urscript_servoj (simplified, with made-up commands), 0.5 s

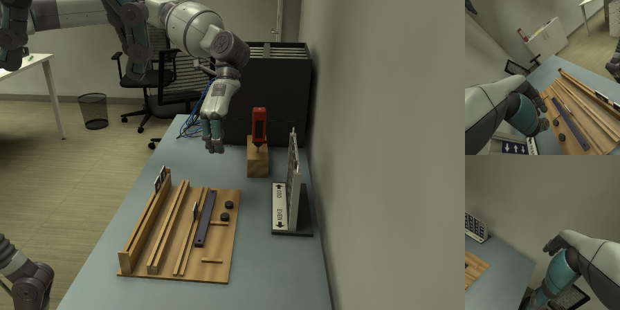R joints 16 124 23 119 102 -58 45, 605 -339 1340, 0 0 -100, 100 0 0, 119, tips 21 -14 152, 30 130 154, 6 130 155. L joints 114 50 -103 96 124 -57 -67, 692 155 995, 4 -2 -100, 15 99 -1, 13, tips 21 -41 153, 30 -75 155, 6 -75 154. Torso joints 490. Base. Camera 808 -720 1433, -7 88 -47, 100 8 0
right: servoj([0.2735, 2.1655, 0.4044, 2.0782, 1.7724, -1.0039, 0.7832])
right: rq_move(0)
right: set_thumb([0.021, -0.014, 0.152])
right: set_index([0.030, 0.130, 0.154])
right: set_middle([0.006, 0.130, 0.155])
left: servoj([1.9877, 0.8695, -1.7962, 1.6686, 2.1661, -0.9937, -1.1709])
left: rq_move(226)
left: set_thumb([0.021, -0.041, 0.153])
left: set_index([0.030, -0.075, 0.155])
left: set_middle([0.006, -0.075, 0.154])
set_torso([0.490])
set_base([0.000, 0.000, 0.0000])

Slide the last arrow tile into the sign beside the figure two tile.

right: servoj([0.2803, 2.1651, 0.4064, 2.0775, 1.7756, -1.0081, 0.7813])
left: servoj([1.9632, 0.8487, -1.7838, 1.6887, 2.2066, -1.1939, -1.4658])
left: set_thumb([0.021, -0.042, 0.153])
set_torso([0.488])
